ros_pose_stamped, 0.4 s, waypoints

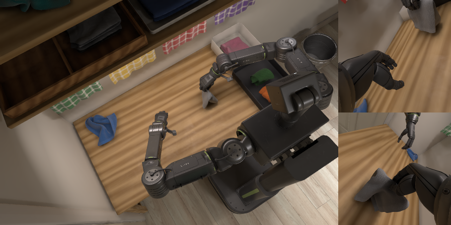R 461 44 950, 0 -1 -100, 7 100 -1, 1, tips 13 36 102, 16 50 106, 2 48 105, -11 43 102, -23 44 92. L 431 332 931, 6 -4 -100, -82 57 -7, 42, tips 12 -12 104, 18 -67 105, 3 -67 105, -10 -67 102, -23 -69 92. Base. Camera -59 452 2288, 36 -11 -93, -52 -85 -10
right_pose: {position: {x: 0.4613, y: 0.0442, z: 0.9500}, orientation: {x: 0.034, y: 0.999, z: -0.003, w: 0.000}}
right_gripper: {position: 0.0007}
right_thumb: {thumb_x: 0.0128, thumb_y: 0.0358, thumb_z: 0.1024}
right_index: {index_x: 0.0158, index_y: 0.0500, index_z: 0.1057}
right_middle: {middle_x: 0.0025, middle_y: 0.0483, middle_z: 0.1046}
right_ring: {ring_x: -0.0111, ring_y: 0.0427, ring_z: 0.1021}
right_little: {little_x: -0.0227, little_y: 0.0444, little_z: 0.0917}
left_pose: {position: {x: 0.4309, y: 0.3319, z: 0.9312}, orientation: {x: -0.461, y: 0.887, z: -0.031, w: 0.015}}
left_gripper: {position: 0.0423}
left_thumb: {thumb_x: 0.0123, thumb_y: -0.0120, thumb_z: 0.1044}
left_index: {index_x: 0.0178, index_y: -0.0668, index_z: 0.1055}
left_middle: {middle_x: 0.0034, middle_y: -0.0671, middle_z: 0.1052}
left_ring: {ring_x: -0.0104, ring_y: -0.0672, ring_z: 0.1023}
left_little: {little_x: -0.0230, little_y: -0.0690, little_z: 0.0916}
base: {forward: 0.0000, left: 0.0000, turn_left: 0.000}

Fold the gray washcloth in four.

right_pose: {position: {x: 0.4617, y: 0.0438, z: 0.9522}, orientation: {x: 0.042, y: 0.997, z: 0.061, w: 0.007}}
right_gripper: {position: 0.0000}
right_thumb: {thumb_x: 0.0169, thumb_y: 0.0620, thumb_z: 0.0873}
right_index: {index_x: 0.0167, index_y: 0.0298, index_z: 0.0969}
right_middle: {middle_x: 0.0036, middle_y: 0.0392, middle_z: 0.1004}
right_ring: {ring_x: -0.0110, ring_y: 0.0428, ring_z: 0.1020}
right_little: {little_x: -0.0226, little_y: 0.0444, little_z: 0.0917}
left_pose: {position: {x: 0.4312, y: 0.3321, z: 0.9312}, orientation: {x: -0.461, y: 0.887, z: -0.031, w: 0.015}}
left_thumb: {thumb_x: 0.0124, thumb_y: -0.0117, thumb_z: 0.1045}
left_index: {index_x: 0.0178, index_y: -0.0669, index_z: 0.1057}
left_middle: {middle_x: 0.0033, middle_y: -0.0672, middle_z: 0.1051}
left_ring: {ring_x: -0.0105, ring_y: -0.0677, ring_z: 0.1023}
left_little: {little_x: -0.0231, little_y: -0.0690, little_z: 0.0914}
